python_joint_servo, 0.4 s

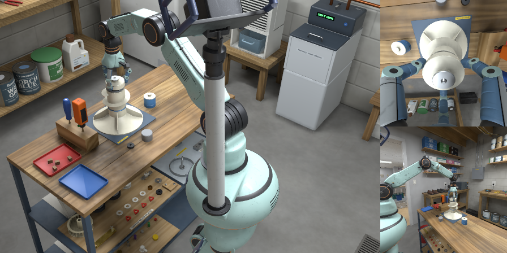R joints 24 45 68 3 63 -66, 567 -254 997, 0 0 -100, 76 65 0, 75, tips 0 -46 146, 39 23 146, -39 22 146. Torso joints 311. Base. Camera -331 1098 2045, 29 -72 -63, -92 -40 3
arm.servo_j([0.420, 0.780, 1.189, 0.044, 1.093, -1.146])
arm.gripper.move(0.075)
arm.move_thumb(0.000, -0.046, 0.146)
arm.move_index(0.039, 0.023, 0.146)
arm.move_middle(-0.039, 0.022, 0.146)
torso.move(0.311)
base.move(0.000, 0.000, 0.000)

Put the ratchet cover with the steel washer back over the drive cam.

arm.servo_j([0.420, 0.792, 1.197, 0.044, 1.073, -1.146])
arm.gripper.move(0.077)
arm.move_thumb(0.000, -0.048, 0.146)
arm.move_index(0.041, 0.024, 0.146)
arm.move_middle(-0.041, 0.023, 0.146)
